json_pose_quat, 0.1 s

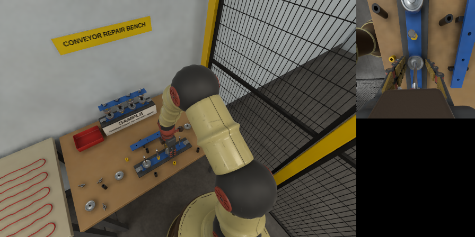R 504 80 45, 0 0 -100, 96 26 0, 60. Base. Camera 50 170 937, 59 -19 -79, -30 -95 0
{"arm": {"position": [0.504, 0.080, 0.045], "rotation": [0.001, -0.607, -0.795, 0.002], "gripper": 0.060}, "base": [0.000, 0.000, 0.000]}

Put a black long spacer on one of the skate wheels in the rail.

{"arm": {"position": [0.505, 0.080, 0.081], "rotation": [0.002, -0.607, -0.795, 0.002]}}
